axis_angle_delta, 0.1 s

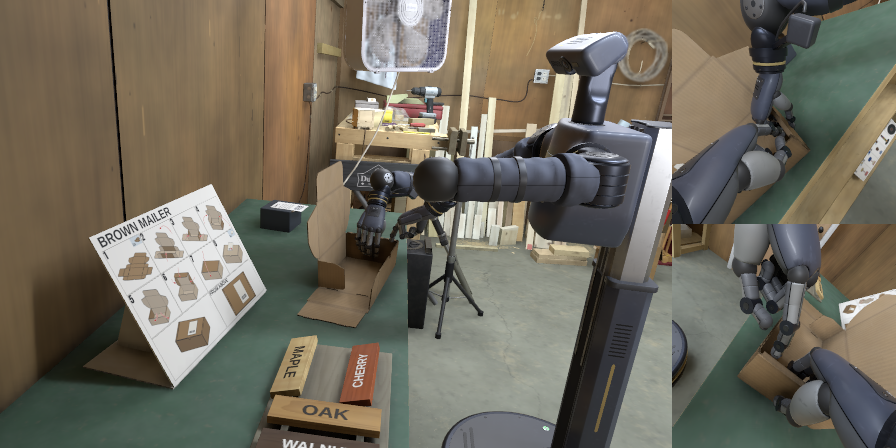R 536 -97 33, 0 1 -100, 9 100 1, 4, tips 15 39 123, 23 58 125, 4 58 124, -13 58 122, -27 57 109. L 432 -46 84, 1 -2 -100, -95 30 -1, 0, tips 33 -78 95, 28 -110 121, 5 -40 64, -10 -37 59, -22 -37 55. Base. Camera 416 1315 579, 16 -94 -31, -98 -19 6

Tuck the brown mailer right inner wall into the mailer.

right position: 0.2 -0.1 -0.1; rotation: -0.45 -0.09 -0.89 0.3; gripper: 0.1; thumb: 0.5 3.0 -1.6; index: -0.3 -1.9 -0.8; middle: 0.0 -0.9 -0.4; ring: 0.0 -0.4 -0.1; little: 0.0 -0.3 -0.1
left position: -0.9 1.5 2.1; rotation: 0.48 0.83 -0.29 5.2; thumb: 0.0 0.0 0.0; index: -0.3 2.5 0.5; middle: 0.0 0.0 0.0; ring: 0.0 0.0 0.0; little: 0.0 0.0 0.0
base: 0.0 0.0 0.0
